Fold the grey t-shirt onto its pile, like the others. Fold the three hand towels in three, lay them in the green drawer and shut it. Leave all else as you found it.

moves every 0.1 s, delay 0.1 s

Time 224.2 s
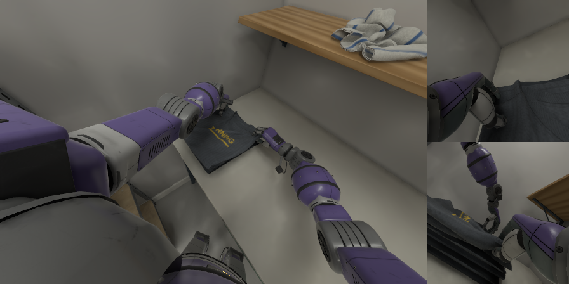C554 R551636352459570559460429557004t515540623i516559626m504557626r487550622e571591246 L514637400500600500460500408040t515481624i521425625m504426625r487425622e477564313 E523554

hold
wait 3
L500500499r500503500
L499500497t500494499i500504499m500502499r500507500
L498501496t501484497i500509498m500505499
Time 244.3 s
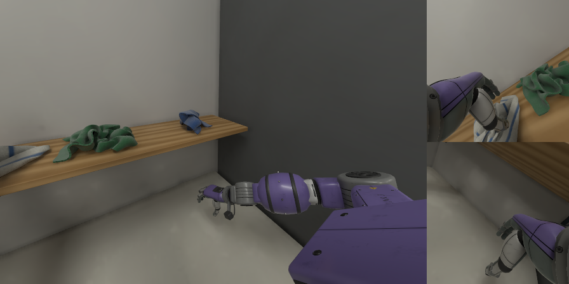C524 R494627359476595519426470560070t515504625i521589626m504589625r487589622e588561309 L380524318478592532552539424056t515489624i521417625m504418625r488417622e402554247 E466524

Re501518491 L500501501
Re501519490
Re500521488
Re499524487
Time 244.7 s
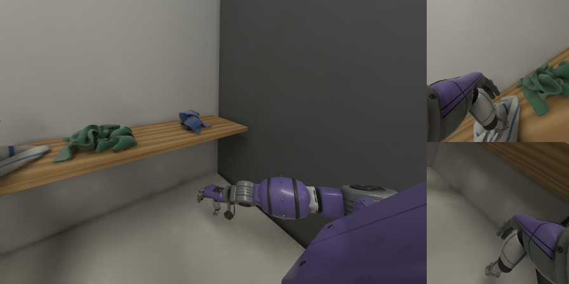C524 R494627359476595518426470560070t515504625i521589626m504589625r487589622e589568305 L380524318478592532552539424056t515489624i521417625m504418625r488417622e402554247 E466524

Re497526485
Re495528484
Re492530482
Re489534481
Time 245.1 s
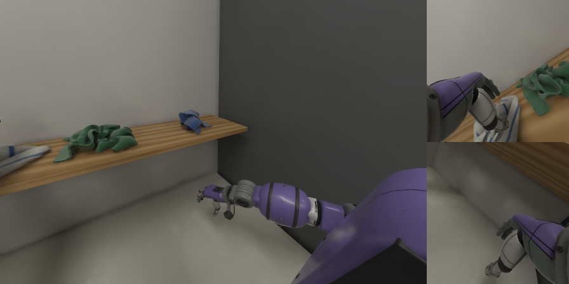C524 R494627359476595518426470560070t515504625i521589626m504589625r487589622e588578299 L379524318478592532552539424056t515489624i521417625m504418625r488417622e402554247 E466524

Re485535479
Re481536478
Re478533478
Re483522486
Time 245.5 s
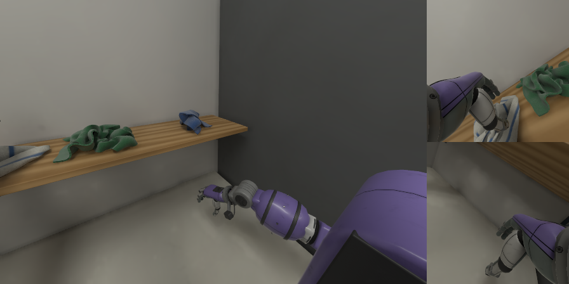C524 R494627359476595518426470560070t515504625i521589626m504589625r487589622e583592291 L380524318478592532552539424056t515489624i521417625m504418625r488417622e402554247 E466524

hold
hold
E501500
E514504
E542513
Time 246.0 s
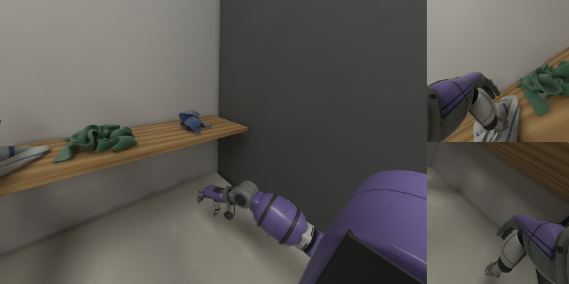C524 R494627359477595518426470560070t515504625i521589626m504589625r487589622e578598287 L379525318478592532552539424056t515489624i521417625m504418625r488417622e402554247 E466524

E576523
E603531
E612534
E600530
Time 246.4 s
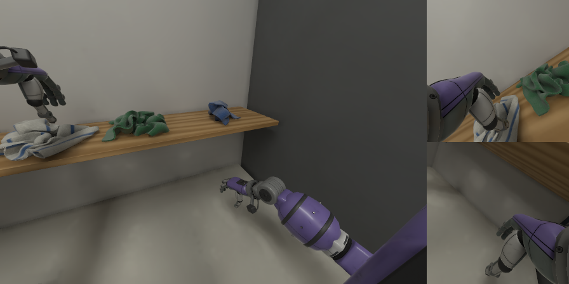C528 R526625357482595524442470576070t515504625i521589626m504589625r487589622e591596267 L405523344486592537532539414056t515489624i521417625m504418625r488417622e410552269 E479528

E568520
hold
hold
hold
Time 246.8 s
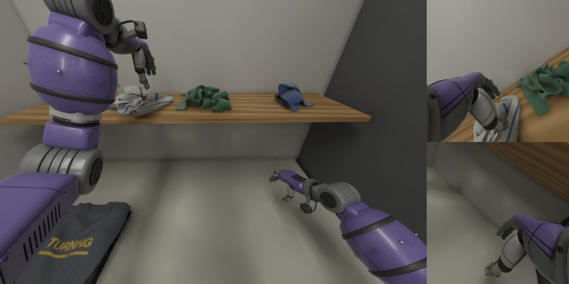C534 R569622341491595528471470591070t515504625i521589626m504589625r487589622e600593234 L451520370499592539501539408056t515489624i521417625m504418625r488417622e431550298 E499534

hold
hold
hold
L506506504497505501500i500501500m500501500r500501500
L512511509493510502500r500502500
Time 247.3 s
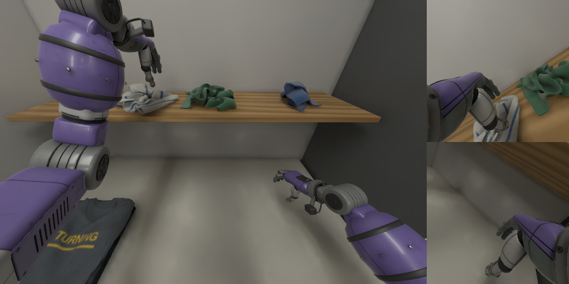C534 R571622340491595529472470591070t515504625i521589626m504589625r487589622e601593233 L454520370500592539499539408056t515489624i521417625m504418625r488417622e432549299 E500534

L516514511491513502500t501495500i500503500m500502500
L516513511492513502500t500498500i500502500
L516514511492513502500t500496500i500502500r500501500
L516514511492513502500t500499500r500501500
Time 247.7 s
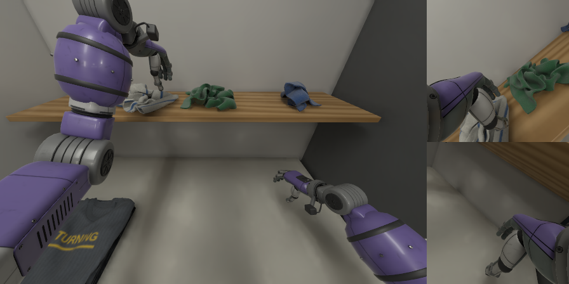C534 R571622340491595529472470591070t515504625i521589626m504589625r487589622e601593233 L460526374503596527482527406051t515486624i521420625m504419625r488419622e435547300 E500534

L516514511492513502500t500501500m500501500e506487503
L517514511492513503500t501500500r500502500e503484502
L516514511492512503500t500501500i500501500m500501500e503481502
L516514511492512502500e507478502
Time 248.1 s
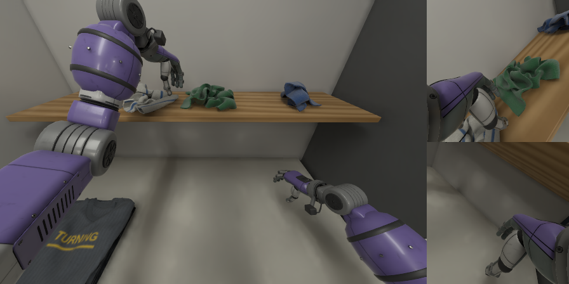C534 R571622340491595529472470591070t515504625i521589626m504589625r487589622e601593233 L467532378503599515463515408050t515486624i521420625m504420625r488420622e437542301 E500534

L515514512492512502500t500495500i500503500m500502500e513477502
L515512511493512502500t500499500i500501500m500501500
L510509507495508501500
L504503502
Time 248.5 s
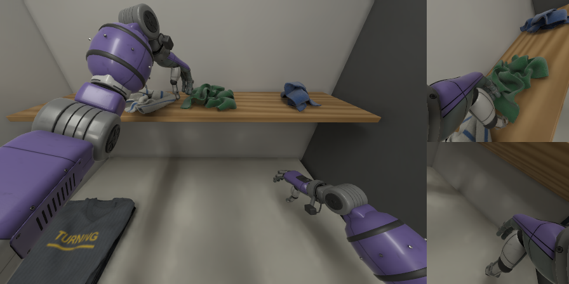C534 R571623340491595528472470591070t515504625i521589626m504589625r487589622e601593233 L473538382501600503448503415046t515483624i521422625m504421625r488421622e442532302 E500534

hold
hold
hold
hold
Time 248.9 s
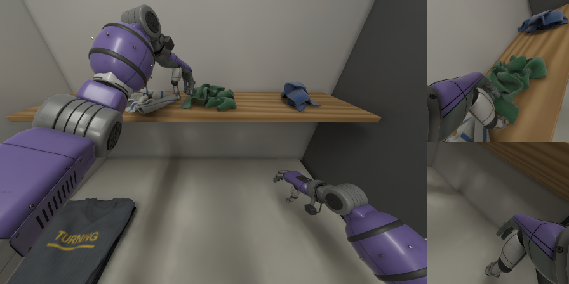C534 R571622340491595529472470591070t515504625i521589626m504589625r487589622e601593233 L473538383502600503447503415048t515484624i521422625m504421625r488421622e444530303 E500534

L501505501
L501511501
L501515502
L501515502
L502514501
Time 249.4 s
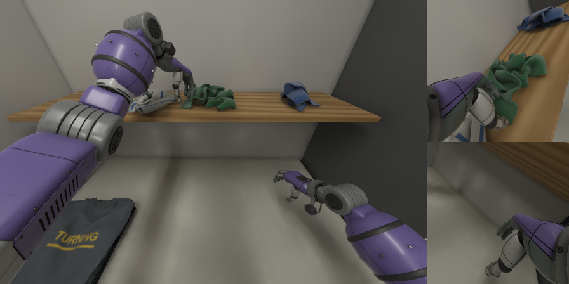C534 R571622340491595529472470591070t515504625i521589626m504589625r487589622e601593233 L474541383502600503447503415048t515484624i521422625m504421625r488421622e443533303 E500534

L502514501
L502508501
hold
Li500499500
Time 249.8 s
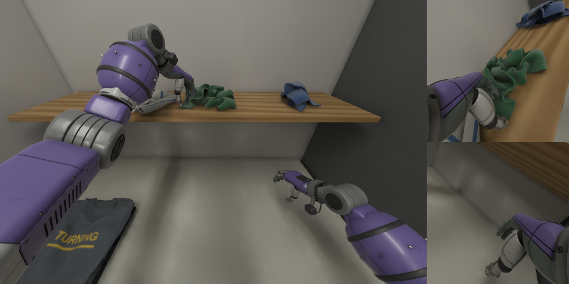C534 R571622340491595529472470591070t515504625i521589626m504589625r487589622e601593233 L474546384502600503447504415048t515485624i521422625m504422625r488421622e443537303 E500534

hold
hold
L499503499t500498500i500501500m500502500r500503500
L498503498t500493499i500503500r500507500
L498503497t501484498i500508499m500505499
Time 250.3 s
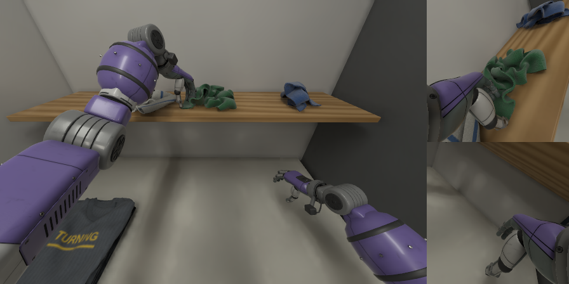C534 R571622340491595529472470591070t515504625i521589626m504589625r487589622e601593233 L474546383502600503447504415047t515484624i521422625m504422625r488422622e443537303 E500534

L498503496t502475495i500515498m500508498
L498502496t502472492i500518496m500510497r500503500
L498502496i500515497m500509498r500505500
L498501497t501491498m500507500r500507500
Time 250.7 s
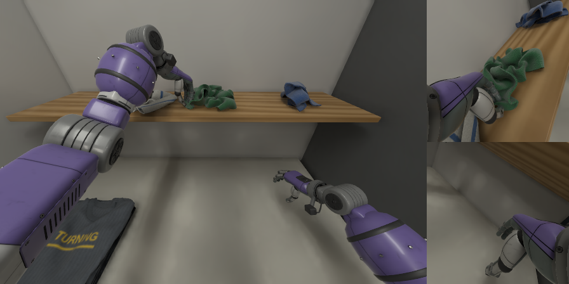C534 R571622340491595529472470591070t515504625i521589626m504589625r487589622e601593233 L473546382502600503447503415009t517458619i521437623m504431623r488428622e442539302 E500534

L498501497t500500501i500504500r500507500
L498501497t499502502i500504500r500506500
L498501498t499504502i500504500m500502500r500505500
L498501498t499505502i500503500r500504500
